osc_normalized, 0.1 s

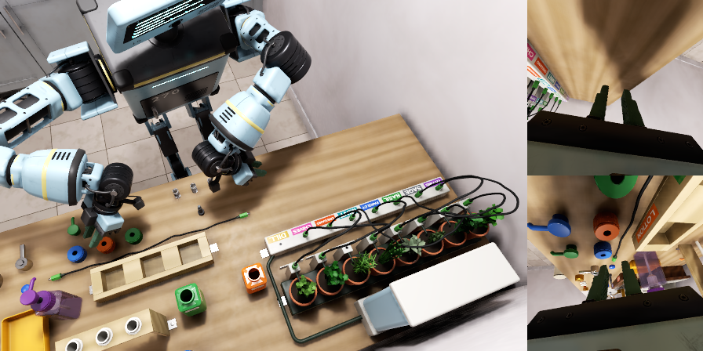R 441 -401 956, 14 -65 -74, 98 21 0, 23. L 467 96 956, 3 67 -74, -100 5 0, 23. Base. Camera 901 -150 1833, -41 25 -88, 49 87 2

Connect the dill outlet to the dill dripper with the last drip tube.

[0.000, 0.000, 0.000, 0.000, 0.000, 0.000, 0.58, 0.000, 0.000, 0.000, 0.000, 0.000, 0.000, 0.58, 0.040, -0.088, -0.036]
